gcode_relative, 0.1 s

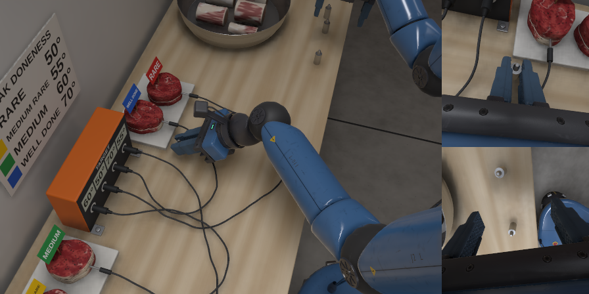R 371 -513 102, 9 -7 -99, -99 -15 -8, 94. L 571 -59 33, 79 10 -61, 12 -99 0, 15. Base. Camera 259 463 848, 23 -54 -81, -92 -40 1

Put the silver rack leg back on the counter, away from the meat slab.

T2 G91 G1 X-7.0 Y4.8 Z7.2 A0.0 B0.0 C0.0 S0.0
